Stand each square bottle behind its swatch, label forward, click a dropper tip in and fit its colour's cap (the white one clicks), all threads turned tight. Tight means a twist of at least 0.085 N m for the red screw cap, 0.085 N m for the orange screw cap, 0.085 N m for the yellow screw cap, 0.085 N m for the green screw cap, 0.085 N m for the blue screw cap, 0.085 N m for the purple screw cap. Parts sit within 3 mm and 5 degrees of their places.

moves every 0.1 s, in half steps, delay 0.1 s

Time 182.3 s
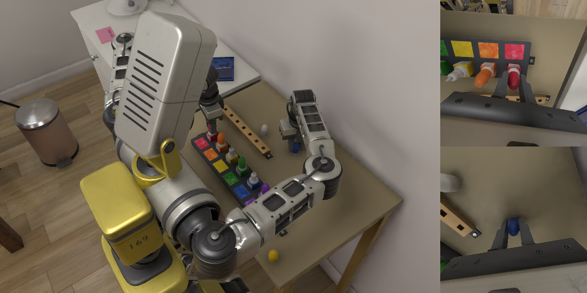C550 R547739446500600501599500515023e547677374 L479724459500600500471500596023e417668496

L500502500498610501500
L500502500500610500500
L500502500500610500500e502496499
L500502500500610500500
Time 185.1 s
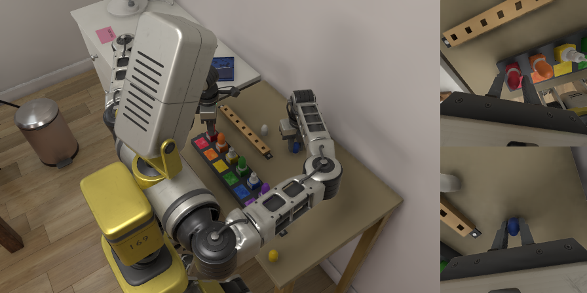C550 R547739446500600501599500515023e547677374 L479724459500600500505500400036e417669496

L500500500501392502500
L500500500500388500500
L500500500500388500500e502498499
L500500500500388500500
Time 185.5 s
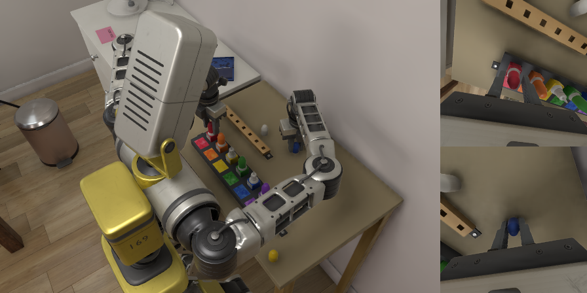C550 R547739446500600501599500515023e547677374 L479724459500600500575500434036e417669496

L501500502500386500500
L500500500500386500500e502496499
L500500500500386500500
L502500499500388500500
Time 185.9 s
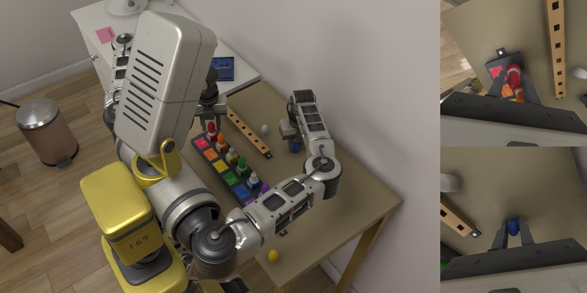C550 R547739446500600501599500515023e547677374 L479724459500600500599500512036e417668496

L500502500498388501500
L500500500498388501500e502496499
L501500502500386500500
L501500502500386500500
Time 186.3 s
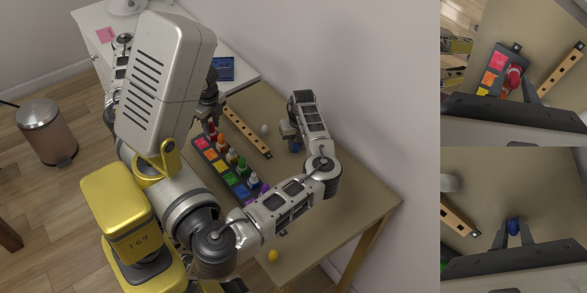C550 R547739446500600501599500515023e547677374 L479724459500600500558500582036e417668496

L500500500500388500500e502498499
L500500500500388500500
L500500500500386500500
L500500500500386500500e502496499
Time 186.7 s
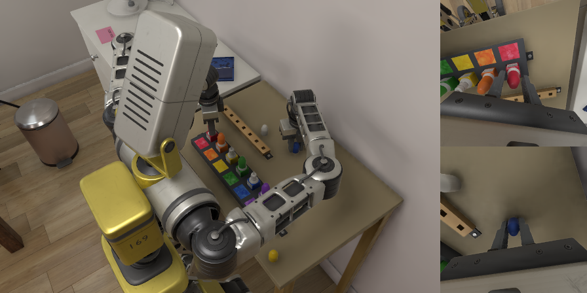C550 R547739446500600501599500515023e547677374 L479724459500600500477500597036e417668496

L500500500500388500500
L500500500500388500500
L500500500498386501500e502496499
L500500500500386500500
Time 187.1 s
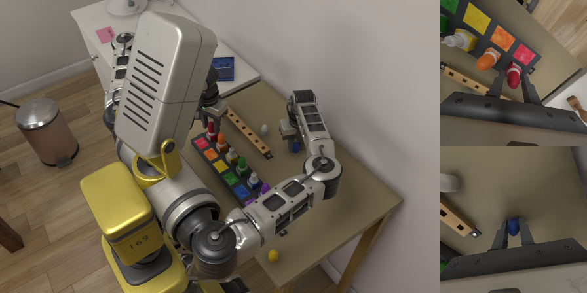C550 R547739446500600501599500515023e547677374 L479724459500600500412500548036e417667496

L500500500500388500500
L500502500500388500500
L501502502500396500500e502496499
L501500502500410500500
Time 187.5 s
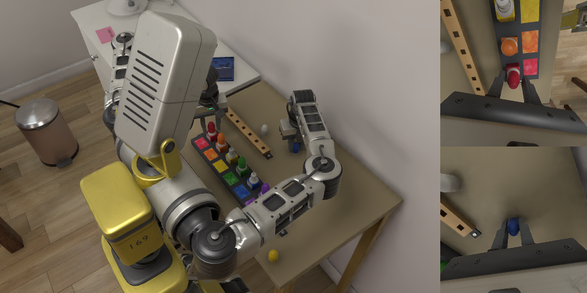C550 R547739446500600501599500515023e547677374 L479724459500600500405500468036e417667496

L500500500500438500464
L500500500500472500500
hold
hold
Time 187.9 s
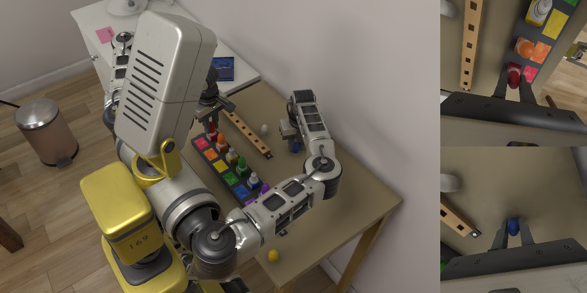C550 R547739446500600501599500515023e547677374 L479724459500600500424500436023e417667496

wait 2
L500500500500530500500
L500500500500562500500
L500500500500588500500
L500500500500604500500e502496499
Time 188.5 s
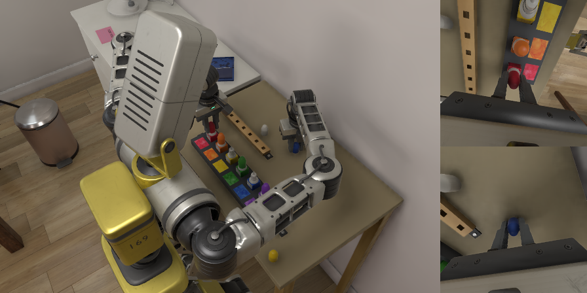C550 R547739446500600501599500515023e547677374 L479724459500600500411500454023e417667496

L500502500500612500500
L500502500500614500500
L500500500500614500500
L500500500500612500500
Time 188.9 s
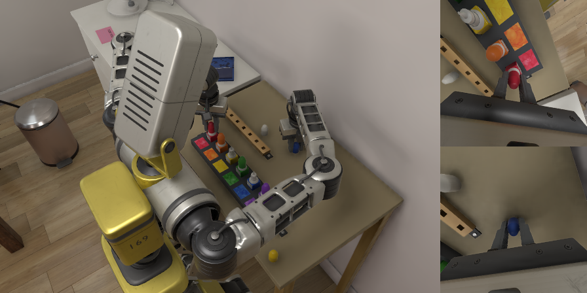C550 R547739446500600501599500515023e547677374 L479724459500600500405500532023e417667496

L500502500500612500500e502496499
L500502500501614502500
L500500500501614502500
L498502501500612500500
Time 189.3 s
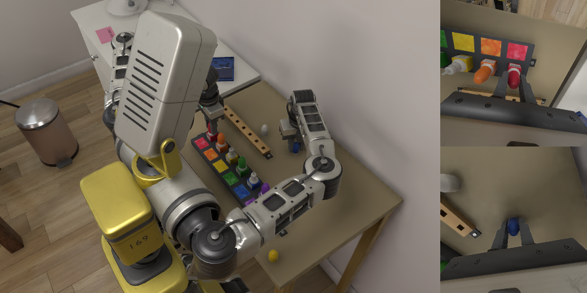C550 R547739446500600501599500515023e547677374 L479724459500600500461500592023e417667496

L498502501500612500500
L498502501500614500500e497498499
L500502500501614502500
L500502500501612502500
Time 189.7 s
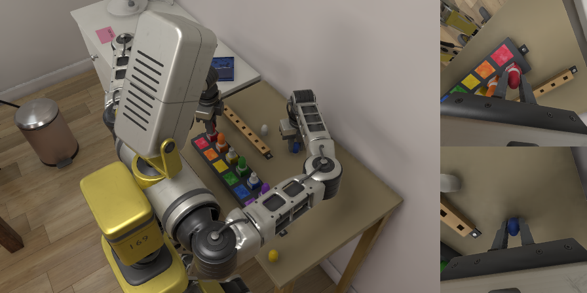C550 R547739446500600501599500515023e547677374 L479725459501600500542500591023e417668496

L498502501500612500500
L498502501500614500500
L498502501500614500500e503496498
L500502500501614502500
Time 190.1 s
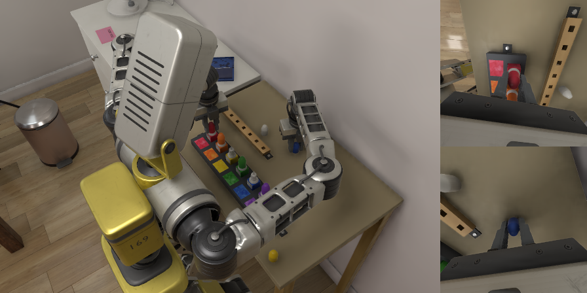C550 R547739446500600501599500515023e547677374 L479725459501600500596500529023e417669496

L500502500500612500500
L498502501500614500500
L498502501500616500500
L500502500500616500500e500494500
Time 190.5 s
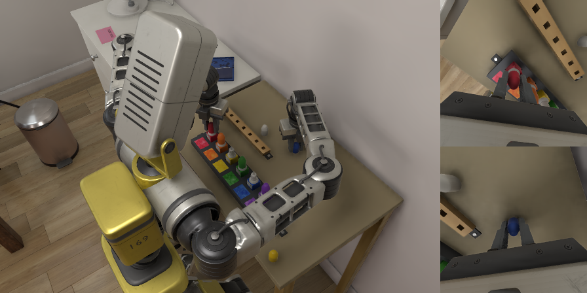C550 R547739446500600501599500515023e547677374 L479725459500600500586500449024e417669496

L499502498500616500500
L498502501500614500500
L500502500500600500500
L501502502500580500500
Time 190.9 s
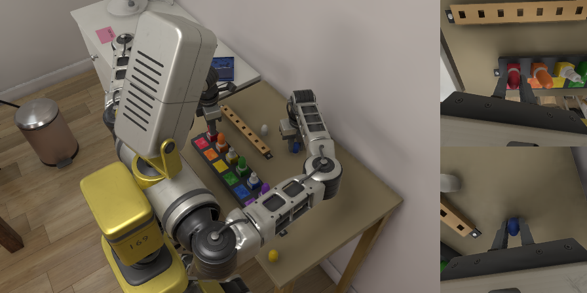C550 R547739446500600501599500515023e547677374 L479725459500600500521500402024e417668496

L501502502500548500500
hold
hold
hold
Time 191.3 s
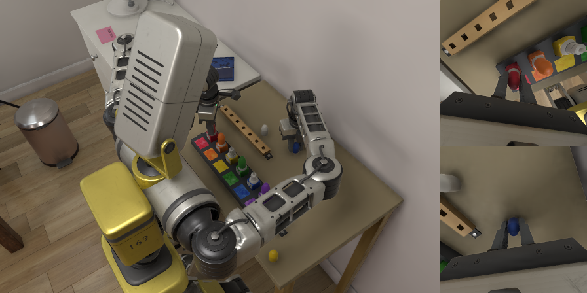C550 R547739446500600501599500515023e547677374 L479725459500600500484500401023e417669496

L500502500500496500500
L500502500500490500515
L500502500500492500500
hold
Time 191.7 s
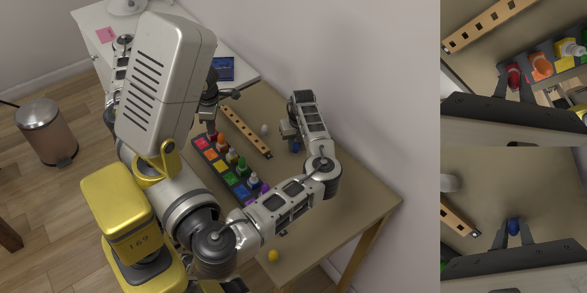C550 R547739446500600501599500515023e547677374 L479725459500600500488500401023e417669496

hold
hold
hold
L500500500
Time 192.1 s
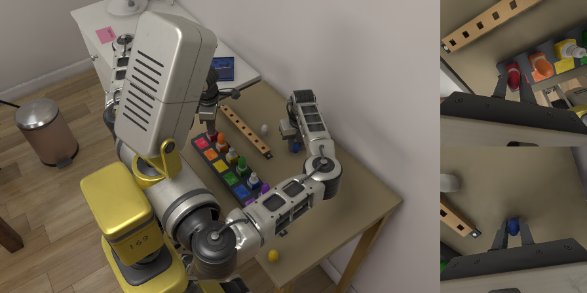C550 R547739446500600501599500515023e547677374 L479725459500600500489500401037e417669496

hold
R501502502500498500500
R500494500500492500500
R498484497500482500500
R493458492500458500500
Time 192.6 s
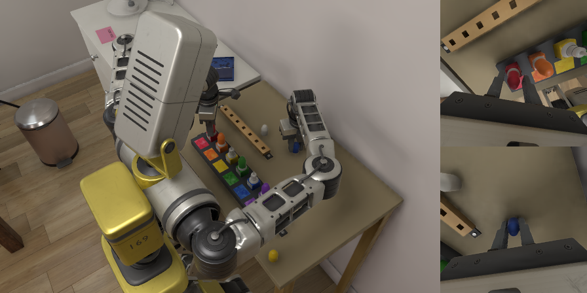C550 R547739446500600500598500518023e547677374 L479725459500600500489500401038e417669496

R488434488500436500500
R482416483500418500500
R476410475497408499500 L500498500
R469418468499404498500 L500488500500496500500
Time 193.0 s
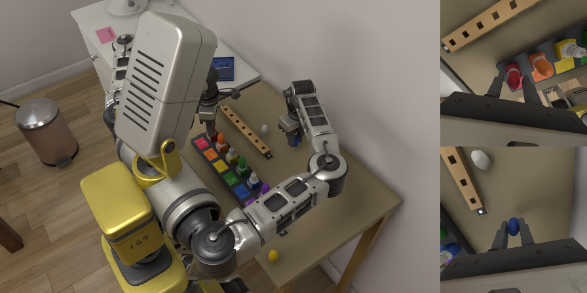C550 R545726444500600501581500558023e549670371 L479725459500600500489500401038e417669496

R462436460500402500500 L503472501500492500500
R455462453498402501500 L514450503500482500500
R450482448498402501500 L531438505500470500500e532470499
R446494446498402501500 L558450511500458500500e554468500
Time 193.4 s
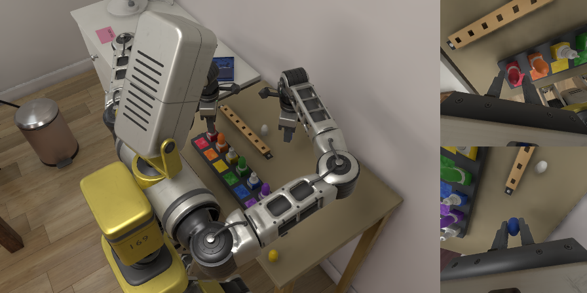C550 R537712435501600501522499597023e552663365 L480719459500600499496499400038e418667496

R444500443498404501500 L585472516501448502500e579476499
R444502443498404501500 L610490520501442502500e597484495
R447500443498402501500 L624502523502440499500e604486486
R450500448498402501500 L621518522502446499500
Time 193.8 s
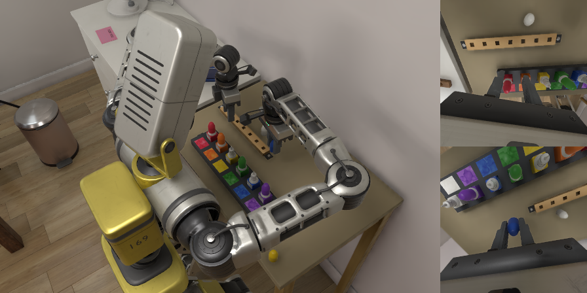C550 R525711423500600500452500588023e555664358 L497711462499600500533500406038e434662495

R457502456500404500500 L608534521502454499500
R464500463500404500500 L582558516501468497500
R470500469498404501500 L556570511501480497500
R477502477498408501500 L527560507499490498500
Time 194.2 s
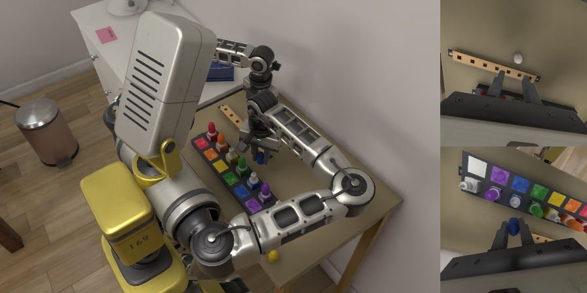C550 R515711413500600501406500533023e557666355 L520718466499600500562500422038e452663491

R482504483500418500500 L509538504
R489508490500440500500 L501518502502500499500
R494512494500462500500
R498514497500480500500
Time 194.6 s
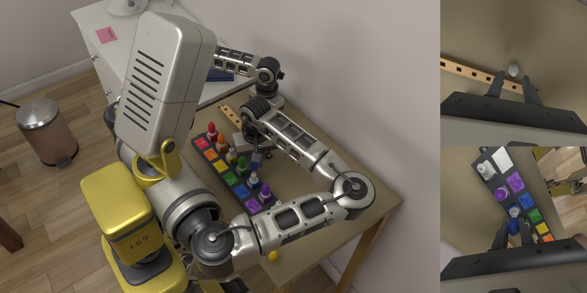C550 R511712410500600500403500475023e557668355 L524727467500600500566500425038e456668490

R499512498
R500508500
hold
R500502500
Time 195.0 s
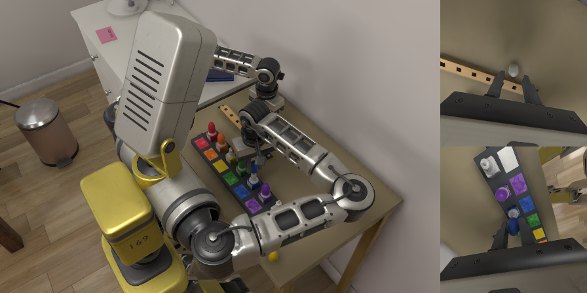C550 R511714409500600500406500466023e557670355 L524727467500600500566500425038e456668490

hold
hold
hold
R501510502 L500510500e502496499
R501522502 L499522498
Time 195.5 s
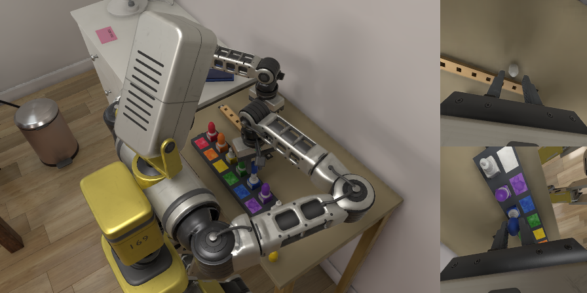C550 R511715409500600500406500467023e557670355 L524728467500600500566500425038e456668490

R500530500 L499544498
R499530498 L500562500
R500526500 L500550500
R500522500 L500524500500500500462
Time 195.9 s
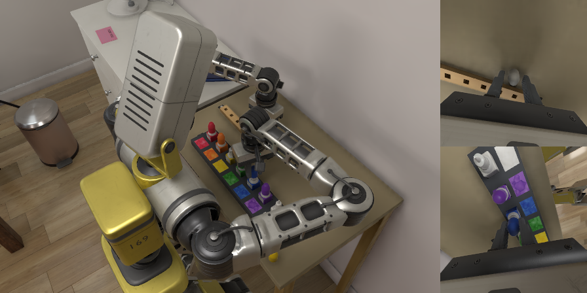C550 R511721409500600500406500467023e557673355 L523738467500600500566500425038e456671490

R500516500 L500508500
R500512500500504500500e500496500 L500502500
R500506500500530500500e500492500
R500506500500562500500
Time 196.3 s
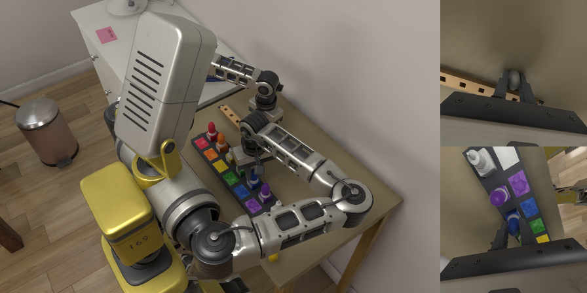C550 R511724409500600500405500470023e558674354 L523739466500600500566500425023e456672490

R500506500500590500500
R500506500500608500500
R500506500500614500500
R500506500500616500500
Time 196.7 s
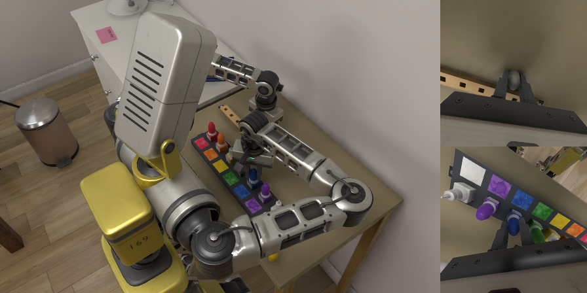C550 R511724409500600500407500537023e557674355 L523739466500600500566500425023e456673490

R500506500500616500500
R500506500500616500500
R501506502500618500500
R501506502500618500500
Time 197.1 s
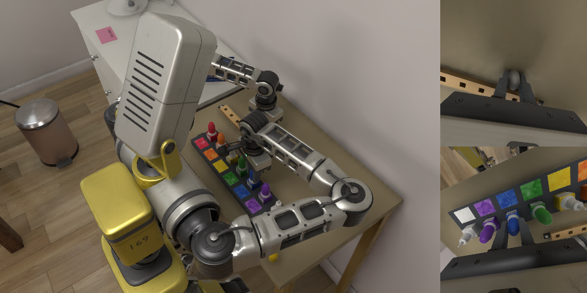C550 R511724409500600500467500594023e557674355 L523739466500600500566500425023e456673490

R501506502500616500500
R501506502500616500500
R501506502500618500500
R501506502500618500500
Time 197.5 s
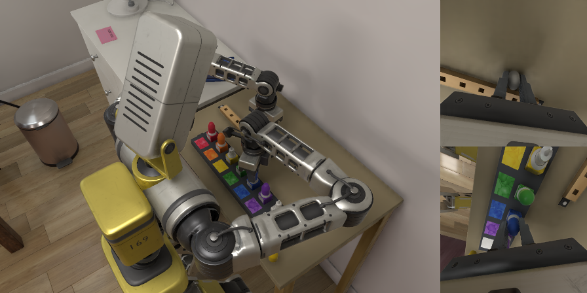C550 R511724409500600500550500587023e557674355 L523739466500600500566500425023e456673490

R501506502499618498500
R500506500499616498500
R502506499500616500500
R502506499500618500500
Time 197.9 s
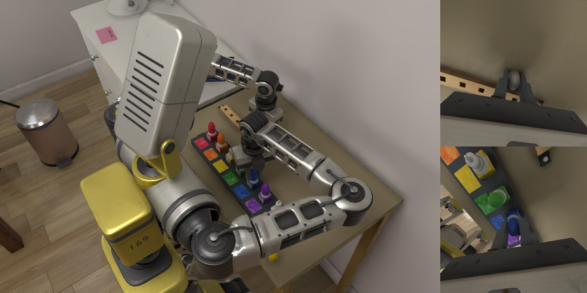C550 R511724410500600500598500519023e557673355 L523739466500600500566500425023e456673490

R502506499500618500500
R502506499500616500500
R502506499500616500500
R500506500498616501500
